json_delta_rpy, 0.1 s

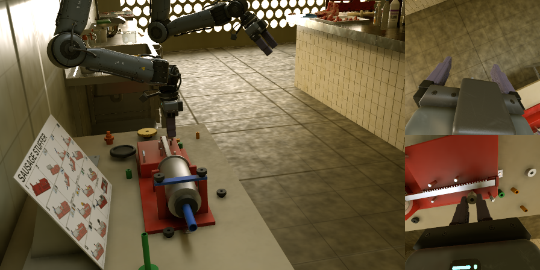R 186 -137 115, 0 0 -100, -50 87 0, 21. L 466 275 347, 64 6 -77, -3 -99 -10, 94. Base. Camera 750 -1401 643, -31 88 -37, 95 32 -4

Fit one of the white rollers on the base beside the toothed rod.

{"right": {"position": {"x": 0.6, "y": 0.2, "z": -2.5}, "grip": 0.10}}
